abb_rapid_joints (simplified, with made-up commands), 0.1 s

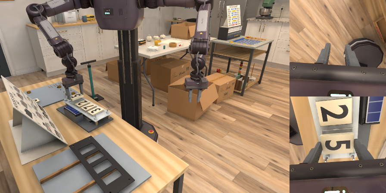R joints 74 39 -116 96 -54 -16 -97, 401 -181 87, 0 0 -100, 88 -47 0, 74. L joints 82 79 -124 86 -48 2 -67, 360 517 117, 0 0 -100, 26 -97 0, 34. Torso joints 851. Base. Camera 1335 486 618, -86 -22 -46, -24 97 -1
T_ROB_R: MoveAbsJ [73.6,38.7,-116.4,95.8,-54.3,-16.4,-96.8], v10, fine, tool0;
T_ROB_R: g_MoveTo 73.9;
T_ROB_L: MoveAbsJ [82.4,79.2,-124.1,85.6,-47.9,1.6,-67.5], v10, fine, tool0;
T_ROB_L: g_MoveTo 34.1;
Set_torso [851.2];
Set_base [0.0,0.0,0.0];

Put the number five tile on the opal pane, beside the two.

T_ROB_R: MoveAbsJ [73.4,38.9,-116.5,95.6,-53.4,-16.6,-97.6], v20, fine, tool0;
T_ROB_R: g_MoveTo 64.5;
T_ROB_L: MoveAbsJ [82.3,79.1,-124.2,85.4,-47.9,1.7,-67.5], v10, fine, tool0;
Set_base [0.0,-0.1,0.0];
